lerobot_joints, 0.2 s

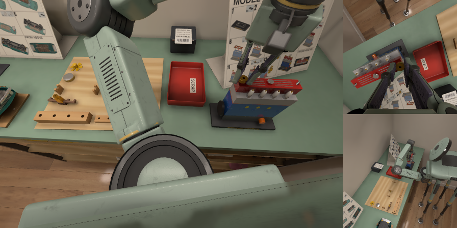R joints -20 111 51 119 51 110 103, 437 -228 202, 0 0 -100, 60 80 0, 20. Torso joints 557. Base. Head -8 61. Camera 221 -10 449, 48 -7 -88, -15 -99 0
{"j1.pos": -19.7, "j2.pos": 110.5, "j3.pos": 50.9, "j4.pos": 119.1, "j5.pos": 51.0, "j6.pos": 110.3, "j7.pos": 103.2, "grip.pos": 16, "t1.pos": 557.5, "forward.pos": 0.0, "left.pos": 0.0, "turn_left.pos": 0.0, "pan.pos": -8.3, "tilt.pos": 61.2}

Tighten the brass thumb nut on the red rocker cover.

{"j1.pos": -19.7, "j2.pos": 110.5, "j3.pos": 51.0, "j4.pos": 119.1, "j5.pos": 51.0, "j6.pos": 110.1, "j7.pos": 130.3, "grip.pos": 12, "t1.pos": 557.7, "forward.pos": 0.0, "left.pos": 0.1, "turn_left.pos": 0.0, "pan.pos": -8.4, "tilt.pos": 61.2}
